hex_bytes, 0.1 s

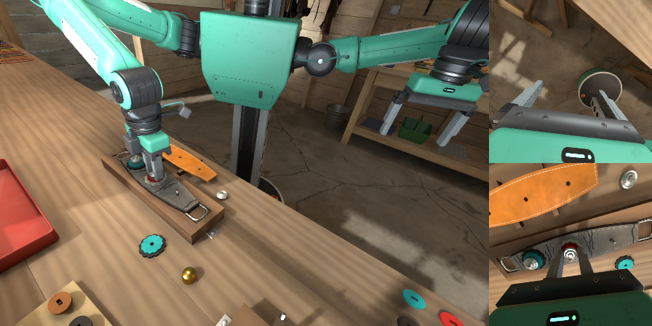R -192 366 426, 0 100 1, 72 0 -70, 28. L 397 214 433, 0 100 0, -96 0 27, 110. Base. Camera 430, 5 60 80, 100 -8 0

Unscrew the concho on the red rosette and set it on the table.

80180080080B7F6528FEB800800800800800800000800800800
